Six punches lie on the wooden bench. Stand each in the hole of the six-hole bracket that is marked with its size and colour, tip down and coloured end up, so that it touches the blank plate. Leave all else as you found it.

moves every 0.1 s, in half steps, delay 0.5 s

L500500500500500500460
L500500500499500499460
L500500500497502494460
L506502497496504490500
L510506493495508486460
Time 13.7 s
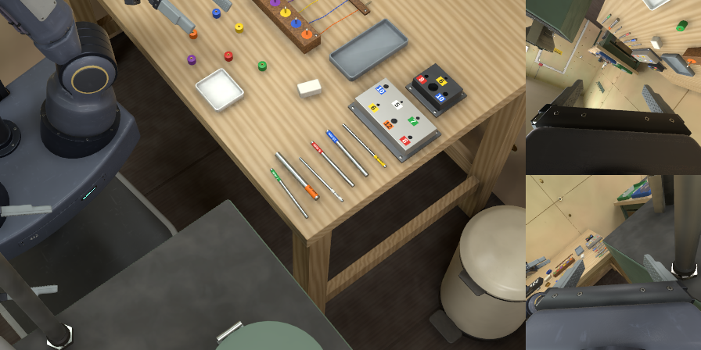C562 R404785364593528522510539408110e290736390 L457795482574527438548543576110e367733476

L522512486497508481460
L537518478497510479460
L550526469501512477460
L558532463505512476472
L566536457514512479500
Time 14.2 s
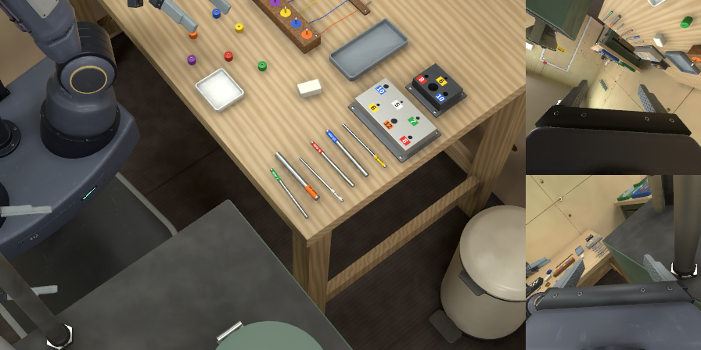C562 R404785364593528522510539408110e290736390 L458795481574521436552542574086e368733479

L575542451521512484500
L578546449523512490500
L582550445524510497500
L582550445523508501500
L585552445522506504500
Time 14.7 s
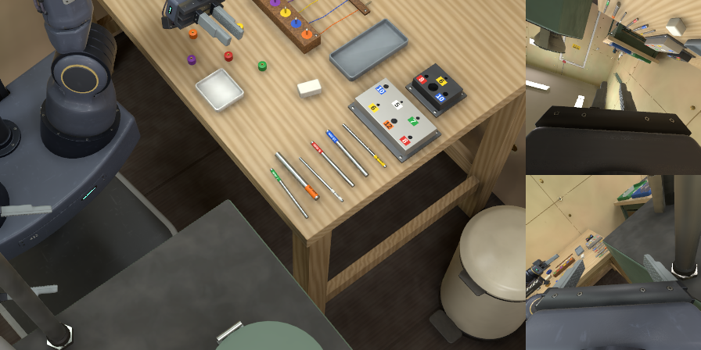C562 R404785364593528522510539408110e290736390 L470802473569508428567529568022e389731493

L582552447522506504500
L579552447521506505500
L572550454519504507500
L566550459519504507500
L556546466519504507500
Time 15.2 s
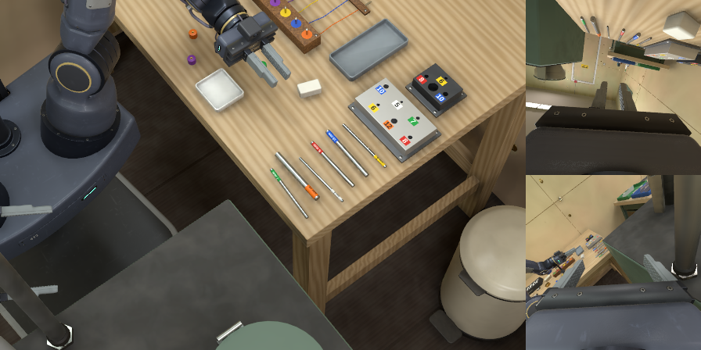C562 R404785364593528522510539408110e290736390 L492815459562520424575512565022e417734493

L545542473519504507500
L531534483517504507500
L518526490517504507500
L507516496512502505500
L501508501
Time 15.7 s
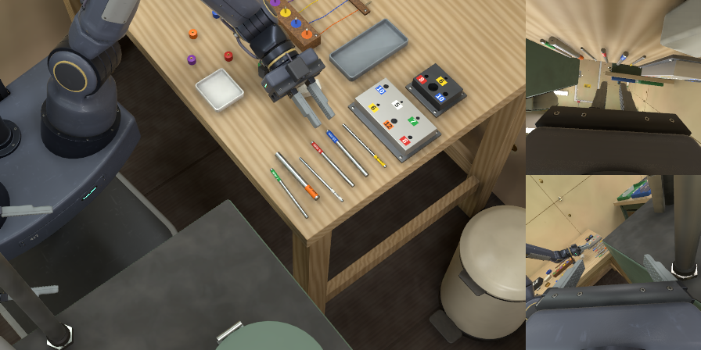C562 R404785364593528522510539408110e290736390 L511829445556537426579504562022e436740484

hold
L499500501
hold
hold
hold
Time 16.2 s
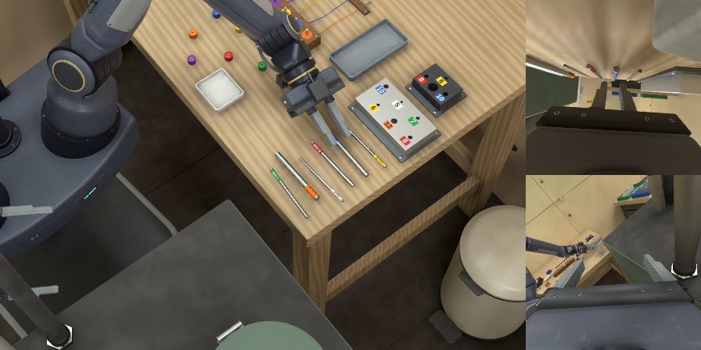C562 R404785364593528522510539408110e290736390 L517837441551550430581500559022e443743479

hold
hold
L497496503
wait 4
L499500499
L500502497
L500506500
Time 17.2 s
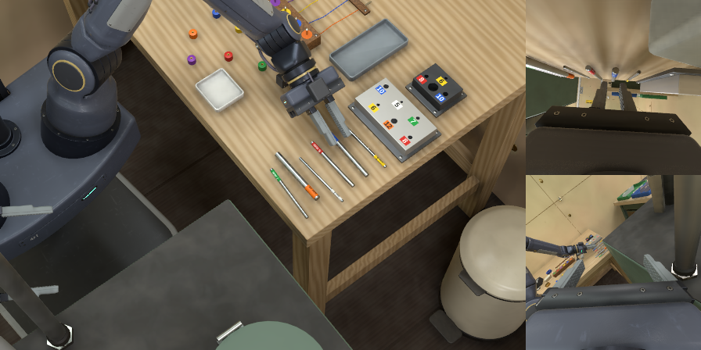C562 R404785364593528522510539408110e290736390 L517837442551550430580500559022e443743479

L499508501
L499508501
L497508500
L499508501
L499510501
L499510501
L497510500
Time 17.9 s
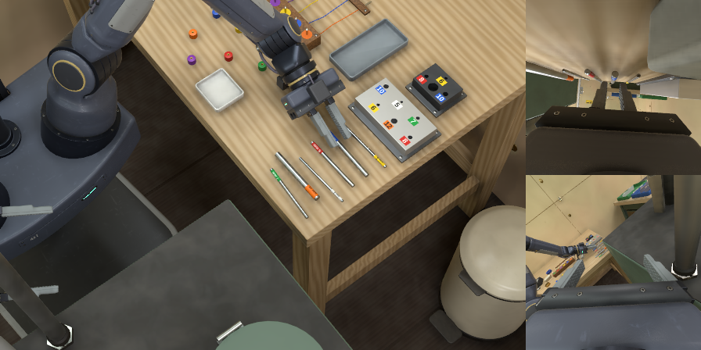C562 R404785364593528522510539408110e290736390 L518839441551550430580500559022e444744479

L497508500
L499498501
hold
hold
L497498500
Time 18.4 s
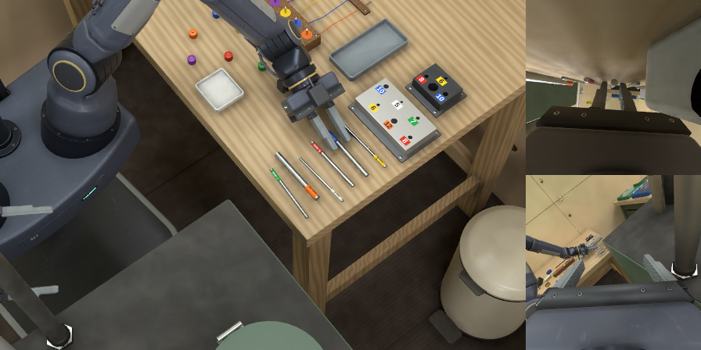C562 R404785364593528522510539408110e290736390 L518842442552550430580500559022e446746478

hold
hold
L499498499500500500491
hold
L499500499
L499500501
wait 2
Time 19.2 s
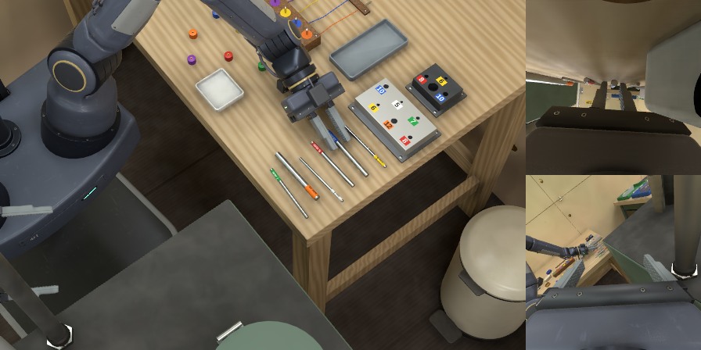C562 R404785364593528522510539408110e290736390 L518842442551550430580500559022e446746478

L499500501500500500487
hold
hold
hold
hold
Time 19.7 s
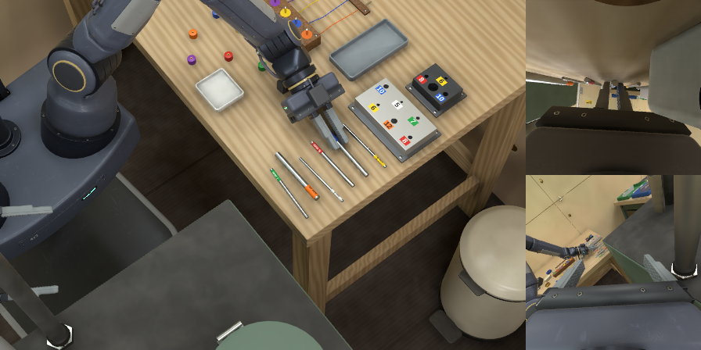C562 R404785364593528522510539408110e290736390 L518842441551550430580500559013e447746478

hold
L499494501
L499488501506502497500
L500476503516508488500
L501464504531514477500
L505454512543522470500
L509450516551526464500
L516448523554530464500
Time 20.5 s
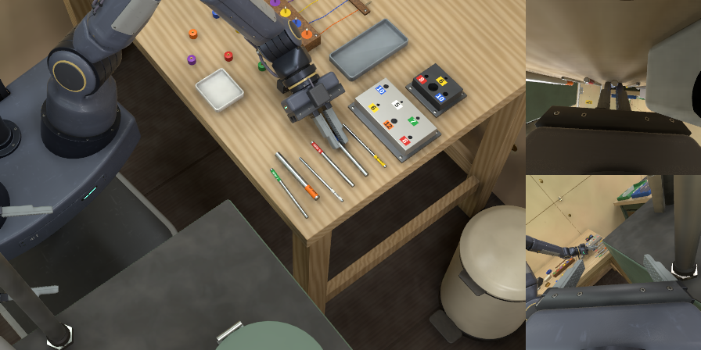C562 R404785364593529522510539408110e290736390 L518841442551550430581500559009e446746478

L520450528554532467500
L524450535557534470500
L525454537557534473500
L528456540557536473500
L528460542556538476500
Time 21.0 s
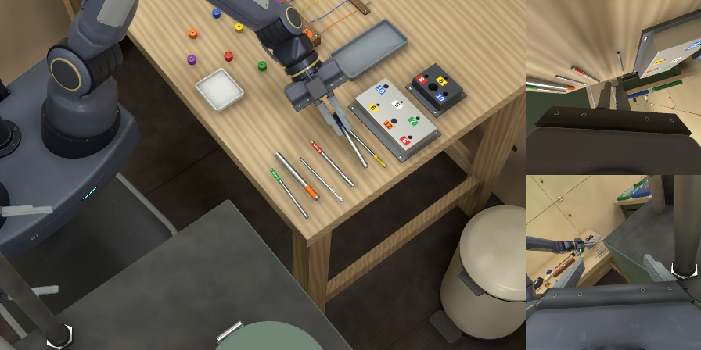C562 R404785364593528522510539408110e290736390 L519831444553560441585461537009e436739480

L529464544556540479500
L529468544556540482500
L527472545557542486500
L525476542556544487500
L523484541556546490500
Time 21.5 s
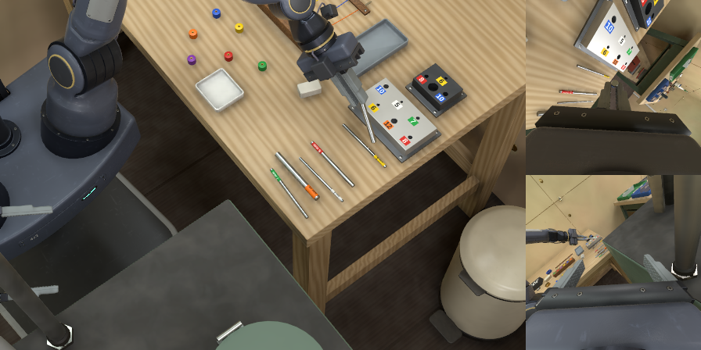C562 R404785364593528522510539408110e290736390 L527819453555572458573434482009e428736482

L521490535554544491500
L517498531554546494500
L513502526554546497500
L509508519550542501500
L504510513542536502500e513506475
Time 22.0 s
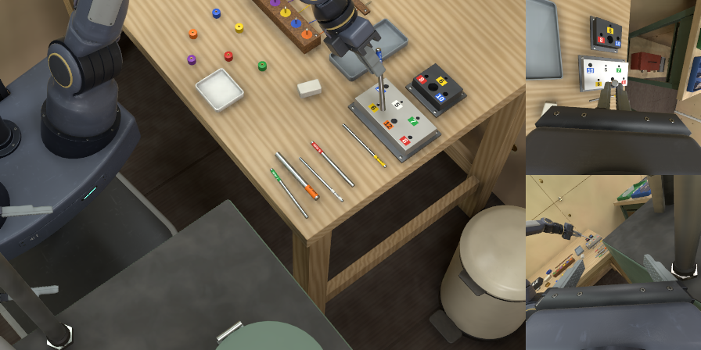C562 R404785364593528522510539408110e290736390 L535812465553581477545450426009e430736479

L500508506525522501500e508504482
L499504501510510499500e503502492
hold
hold
L497498500
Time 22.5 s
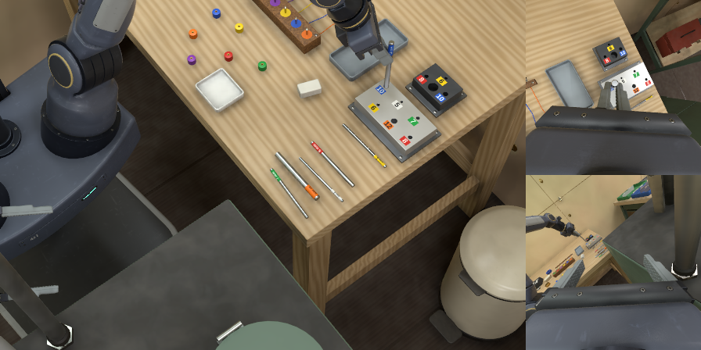C562 R404785364593528522510539408110e290736390 L539813471550587496507492401009e434738474

hold
L497498500500500500500
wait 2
L499502501
L500506500
L500506500
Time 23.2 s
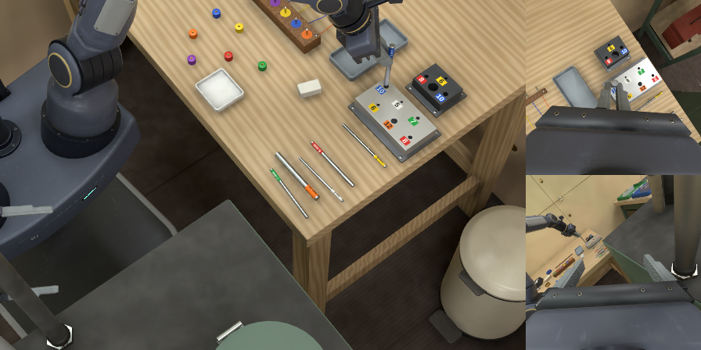C562 R404785364593528522510539408110e290736390 L539814472550587500499500400009e435738472

L499504501
hold
L496502501
L497502500
L499502501
hold
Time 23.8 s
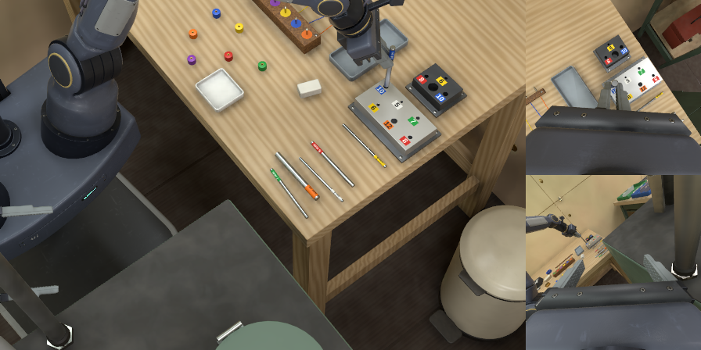C562 R404785364593528522510539408110e290736390 L539815472550587500499500400009e436739472

hold
hold
L497502500
L497508500
L499514501
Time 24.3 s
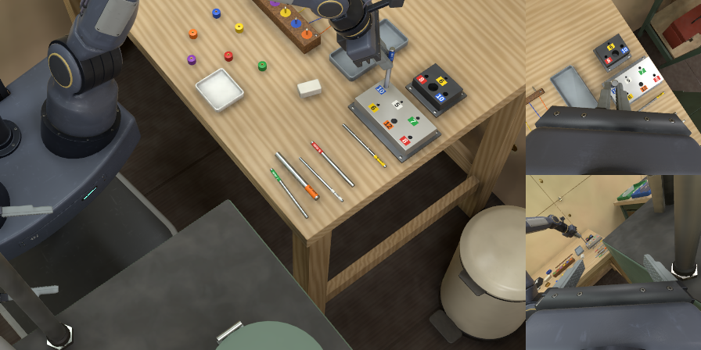C562 R404785364593528522510539408110e290736390 L539817472550587500500500400009e436739472

L499516501
L497514500
L497512500
L497508500
L499506501
hold
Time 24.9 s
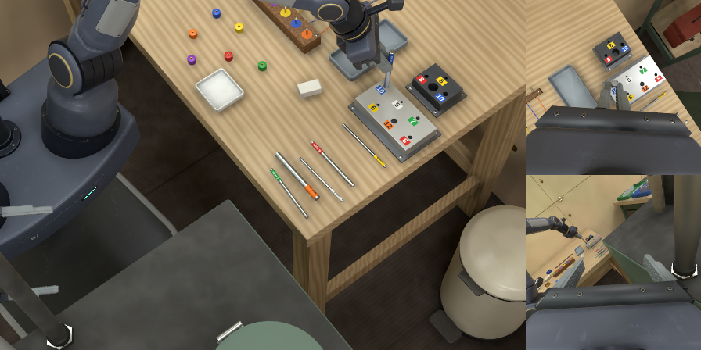C562 R404785364593528522510539408110e290736390 L539819472550587500499500400009e437739471

hold
hold
L496500501
L496502501
hold
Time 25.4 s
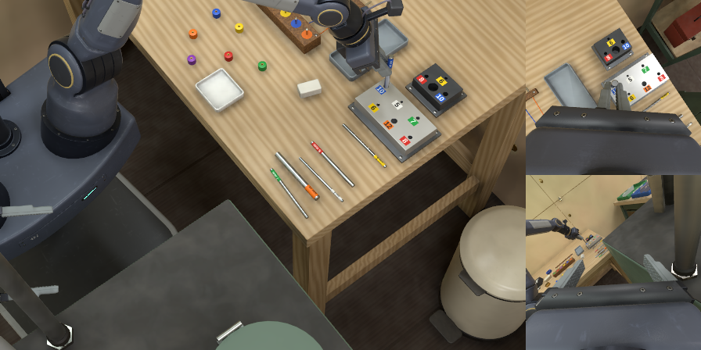C562 R404785364593528522510539408110e290736390 L539822472550587500500500400009e438740471

L499502501
hold
hold
L499498501500500500500
hold
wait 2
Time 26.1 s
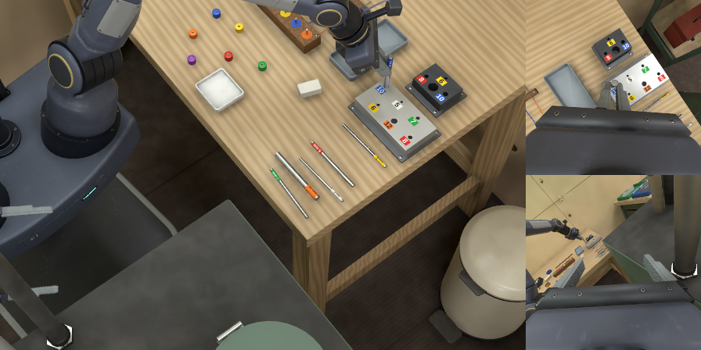C562 R404785364593528522510539408110e290736390 L539822472550586500499500400009e438740471

L499498501500500500510
hold
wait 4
L494498500497498500500
L487496498493496501500
L478490496481488503500
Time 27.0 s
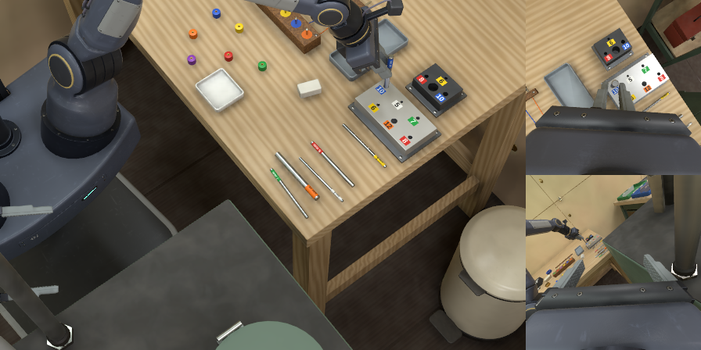C562 R404785364593528522510539408110e290736390 L539822472550587500499500400019e438740471

L469484490467480505500
L460484482457476506500
L453488472453474508500
L450492462453472510500
L446496455453472513500
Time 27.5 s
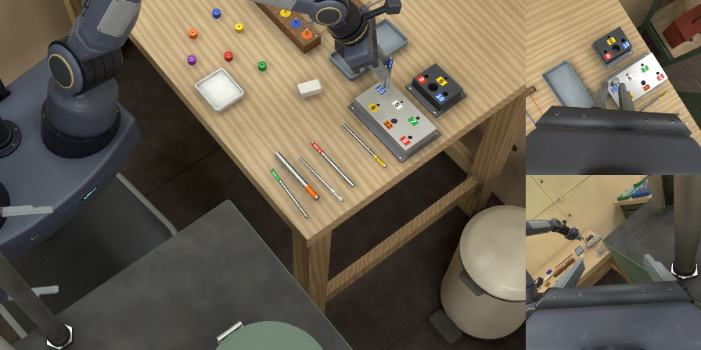C562 R404785364593528522510539408110e290736390 L538822471549587497502496400019e437740472

L443500446451474515500
L443502443451476517500
L442508439452476519500
L442512436454476520500
L444514435454474523500
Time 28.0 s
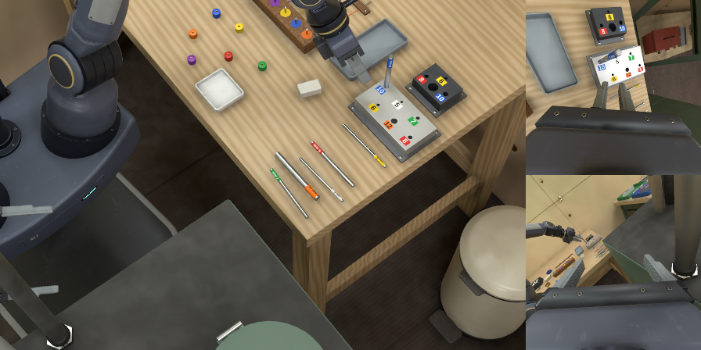C562 R404785364593528522510539408110e290736390 L526819464546585474527459413019e430736480

L445516434452474524500
L447520435452474527500
L449522438453474529500
L452524438453470534500
L458524444454468536500
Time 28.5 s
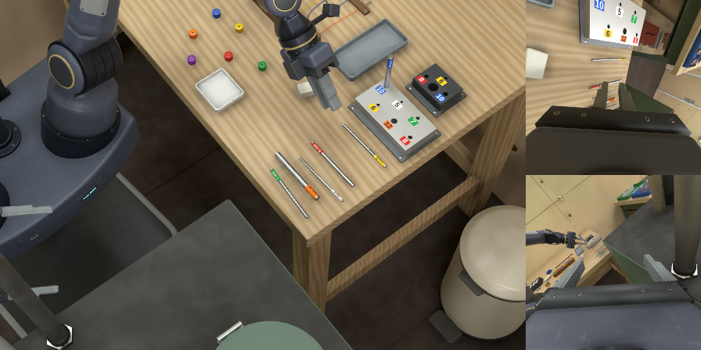C562 R404785364593528522510539408110e290736390 L511821448541575448554434447019e423734487

L462526449454466539500
L467526454455462543500
L474528462458458549500
L479526473461456549500
L485522484471458542500
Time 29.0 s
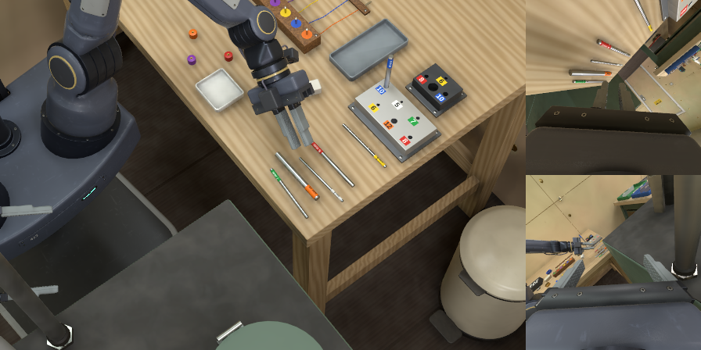C562 R404785364593528522510539408110e290736390 L498828431539560430580441494019e424735487

L491518490480462537500
L496512496489476524500
L497506500495490510500
hold
hold
